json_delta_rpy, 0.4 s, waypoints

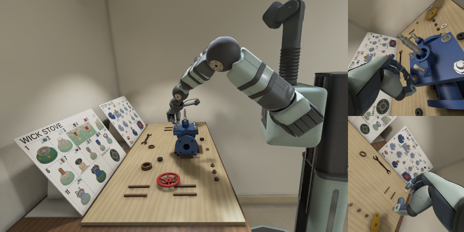R 558 -286 300, 0 -1 -100, 98 22 0, 16, tips 14 20 91, 14 59 92, 5 37 62, -8 34 55. L 530 30 158, 1 -1 -100, -71 71 -1, 6, tips 15 -25 90, 15 -51 92, 5 -38 53, -8 -36 47. Base. Camera 252 815 417, 33 -91 -24, -94 -32 -6

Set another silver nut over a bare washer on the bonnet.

{"right": {"position": {"x": 0.3, "y": 0.6, "z": -0.2}, "rotation": {"roll": 0.1, "pitch": 0.2, "yaw": 0.4}, "grip": 0.20, "thumb": {"thumb_x": 0.1, "thumb_y": 0.1, "thumb_z": 0.0}, "index": {"index_x": 0.0, "index_y": 0.1, "index_z": 0.0}, "middle": {"middle_x": 0.0, "middle_y": 0.0, "middle_z": 0.1}, "ring": {"ring_x": 0.0, "ring_y": 0.1, "ring_z": -0.2}}, "left": {"position": {"x": 0.0, "y": 0.0, "z": -12.0}, "rotation": {"roll": 0.3, "pitch": 0.3, "yaw": 0.0}, "grip": 0.00, "thumb": {"thumb_x": 0.2, "thumb_y": -3.5, "thumb_z": -1.6}, "index": {"index_x": 0.9, "index_y": 4.4, "index_z": -2.2}, "middle": {"middle_x": 0.0, "middle_y": 0.0, "middle_z": -0.1}, "ring": {"ring_x": 0.0, "ring_y": 0.0, "ring_z": -0.1}}, "base": {"forward": 0.1, "left": -0.2, "turn_left": 0.0}}
